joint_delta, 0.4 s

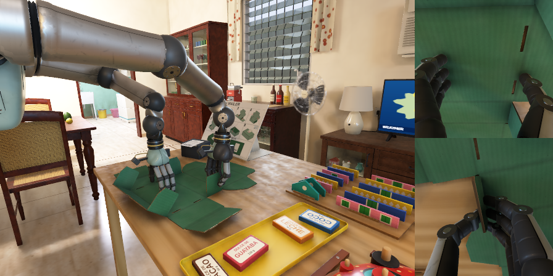R joints 86 0 -130 40 -65 31 45, 634 -117 42, -13 -1 -99, -3 100 -1, 0, tips 0 -7 144, 23 7 146, 0 9 146, -23 2 146. L joints 79 17 -106 91 -70 -11 75, 477 52 18, 0 -1 -100, -3 100 -1, 113, tips 0 67 144, 23 -63 146, 0 -64 146, -23 -63 146. Torso joints 767. Base. Camera 151 -751 411, 55 80 -25, 82 -58 -4

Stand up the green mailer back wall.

R504504504510497496501500t500511495i500494497m500492497r500501500 L507494502518486495543497t500496501i500499500m500499500r500498500 T499 B500500500
